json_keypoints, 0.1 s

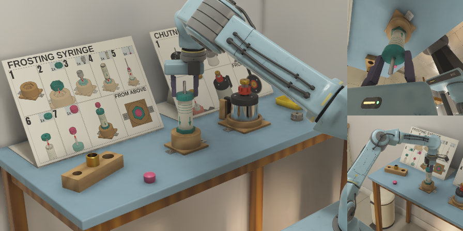R 686 -77 162, 1 1 -100, -62 -78 -1, 47. Base. Camera -460 888 644, 74 -58 -34, -62 -78 -3
{"arm": {"points": [684.8, -78.1, 282.1, 707.1, -51.0, 162.5, 665.4, -103.2, 161.6]}, "base": [0.0, 0.0, 0.000]}

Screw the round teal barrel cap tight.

{"arm": {"points": [683.3, -74.8, 275.1, 704.4, -55.0, 155.2, 661.3, -92.3, 155.0]}, "base": [-0.2, 0.0, 0.000]}
